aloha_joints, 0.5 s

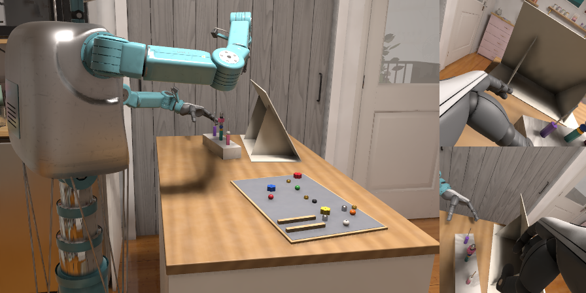R joints 84 25 -53 80 71 -82 20, 578 -84 310, -9 15 -98, 86 52 0, 13, tips 18 27 106, 17 67 108, 7 44 74. L joints 52 15 2 35 78 -67 -6, 635 194 94, -8 -93 -37, -99 4 12, 96, tips 15 12 123, 21 -106 124, 4 -106 125. Torso joints 382. Base. Camera -360 -1256 463, 57 77 -27, 81 -59 2
[0.904, 0.255, 0.031, 0.604, 1.358, -1.177, -0.106, 1.00, 0.015, 0.012, 0.123, 0.021, -0.106, 0.124, 0.004, -0.106, 0.125, 1.463, 0.428, -0.921, 1.398, 1.236, -1.424, 0.345, 0.13, 0.018, 0.027, 0.106, 0.017, 0.067, 0.108, 0.007, 0.044, 0.074, 0.382, 0.000, 0.000, 0.000]

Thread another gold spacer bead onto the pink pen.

[0.905, 0.255, 0.031, 0.602, 1.358, -1.176, -0.108, 1.00, 0.015, 0.012, 0.123, 0.021, -0.106, 0.124, 0.004, -0.106, 0.125, 1.434, 0.689, -0.833, 1.444, 1.369, -1.472, 0.194, 0.14, 0.017, 0.027, 0.107, 0.017, 0.067, 0.107, 0.006, 0.044, 0.074, 0.382, 0.000, 0.000, 0.000]
